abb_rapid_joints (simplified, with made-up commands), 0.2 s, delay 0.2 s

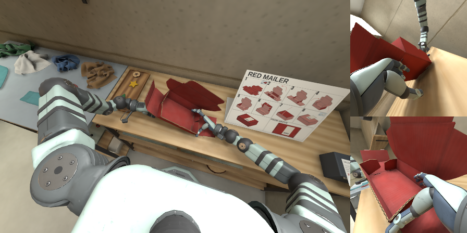R joints 39 41 99 90 0 -25 -69, 422 17 837, -32 89 -33, 88 41 25, 81, tips 14 -30 91, 17 109 90, 3 109 92, -15 109 89. L joints 86 54 20 85 -60 -45 -97, 406 213 847, 11 -66 -74, -13 73 -67, 38, tips 13 -5 104, 12 -75 105, 5 -37 62, -8 -34 55. Torso joints 747. Base. Head 17 62. Camera 116 20 1461, 45 14 -88, 30 -95 0
T_ROB_R: MoveAbsJ [39.2,40.7,99.0,90.2,0.0,-25.3,-68.8], v10, fine, tool0;
T_ROB_R: g_MoveTo 80.6;
T_ROB_R: Set_thumb [14.0,-29.9,90.5];
T_ROB_R: Set_index [17.3,109.2,90.1];
T_ROB_R: Set_middle [3.5,109.4,92.1];
T_ROB_R: Set_ring [-14.5,109.0,89.3];
T_ROB_L: MoveAbsJ [86.3,54.2,20.2,85.0,-59.9,-45.3,-97.3], v10, fine, tool0;
T_ROB_L: g_MoveTo 37.9;
T_ROB_L: Set_thumb [13.1,-5.2,104.4];
T_ROB_L: Set_index [12.5,-75.0,105.3];
T_ROB_L: Set_middle [5.2,-36.5,62.4];
T_ROB_L: Set_ring [-8.4,-33.8,55.4];
Set_torso [747.0];
Set_base [0.0,0.0,0.0];
Set_head [17.5,61.8];

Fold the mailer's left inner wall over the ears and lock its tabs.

T_ROB_R: MoveAbsJ [39.0,40.6,99.0,90.2,0.0,-25.3,-68.6], v10, fine, tool0;
T_ROB_R: Set_thumb [13.2,-29.9,90.5];
T_ROB_R: Set_index [17.3,109.3,90.1];
T_ROB_R: Set_middle [3.5,109.3,92.1];
T_ROB_R: Set_ring [-12.1,110.0,89.3];
T_ROB_L: MoveAbsJ [81.5,53.9,23.7,81.7,-62.0,-46.3,-95.8], v100, fine, tool0;
T_ROB_L: g_MoveTo 37.5;
T_ROB_L: Set_thumb [13.1,-5.4,104.4];
T_ROB_L: Set_index [12.9,-74.3,104.8];
T_ROB_L: Set_middle [5.4,-36.5,63.0];
T_ROB_L: Set_ring [-8.4,-33.1,55.4];
